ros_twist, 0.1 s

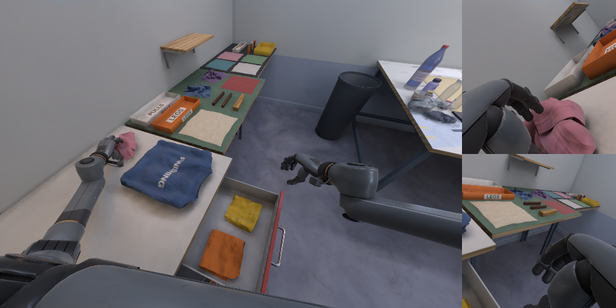R 480 -145 956, 5 36 -93, 96 23 14, 40, tips 17 18 123, 26 75 124, 6 75 125, -15 75 121. L 585 655 846, 51 21 -83, -77 -32 -56, 70, tips 17 -3 123, 27 -90 125, 6 -90 124, -16 -90 121. Base. Head 9 49. Camera 128 12 1436, 65 10 -75, 15 -99 0

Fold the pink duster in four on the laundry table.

right_twist: {linear: {x: 0.000, y: 0.000, z: 0.000}, angular: {x: 0.00, y: 0.00, z: 0.00}}
right_gripper: {position: 0.040}
right_thumb: {thumb_x: 0.000, thumb_y: 0.000, thumb_z: 0.000}
right_index: {index_x: 0.000, index_y: 0.000, index_z: 0.000}
right_middle: {middle_x: 0.000, middle_y: 0.000, middle_z: 0.000}
right_ring: {ring_x: 0.000, ring_y: 0.000, ring_z: 0.000}
left_twist: {linear: {x: 0.042, y: -0.019, z: 0.000}, angular: {x: 0.00, y: 0.00, z: 0.00}}
left_gripper: {position: 0.070}
left_thumb: {thumb_x: 0.000, thumb_y: 0.000, thumb_z: 0.000}
left_index: {index_x: 0.000, index_y: 0.000, index_z: 0.000}
left_middle: {middle_x: 0.000, middle_y: 0.000, middle_z: 0.000}
left_ring: {ring_x: 0.000, ring_y: 0.000, ring_z: 0.000}
cmd_vel: {linear: {x: 0.000, y: 0.000}, angular: {z: 0.00}}
head: {pan: 0.00, tilt: 0.00}
